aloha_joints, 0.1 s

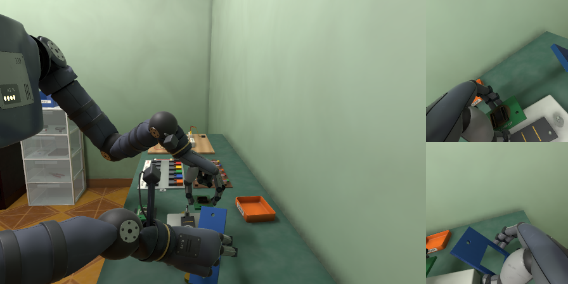R joints 26 51 -53 105 23 -24 98, 552 -142 101, 21 77 -60, 96 -26 0, 51, tips 15 12 124, 24 78 126, 7 78 125, -10 42 56, -22 41 51. L joints 31 13 -43 104 5 -90 52, 543 44 112, 1 -8 -100, -100 -9 0, 43, tips 15 -16 124, 24 -74 126, 6 -74 125, -9 -40 58, -21 -41 53. Torso joints 754. Base. Camera 519 -660 446, 6 97 -24, 100 -5 4
[0.541, 0.222, -0.759, 1.817, 0.092, -1.574, 0.907, 0.45, 0.015, -0.016, 0.124, 0.024, -0.074, 0.126, 0.006, -0.074, 0.125, -0.009, -0.040, 0.058, -0.021, -0.041, 0.053, 0.456, 0.897, -0.930, 1.836, 0.397, -0.414, 1.711, 0.53, 0.015, 0.012, 0.124, 0.024, 0.078, 0.126, 0.007, 0.078, 0.125, -0.010, 0.042, 0.056, -0.022, 0.041, 0.051, 0.754, 0.000, 0.000, 0.000]

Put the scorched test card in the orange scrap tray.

[0.556, 0.289, -0.660, 1.744, 0.210, -1.432, 0.869, 0.30, 0.016, -0.034, 0.122, 0.023, -0.064, 0.124, 0.006, -0.066, 0.123, -0.010, -0.041, 0.057, -0.021, -0.041, 0.051, 0.455, 0.898, -0.930, 1.835, 0.397, -0.413, 1.711, 0.37, 0.017, 0.036, 0.121, 0.023, 0.067, 0.124, 0.006, 0.067, 0.122, -0.010, 0.042, 0.057, -0.021, 0.041, 0.051, 0.755, 0.000, 0.000, 0.000]
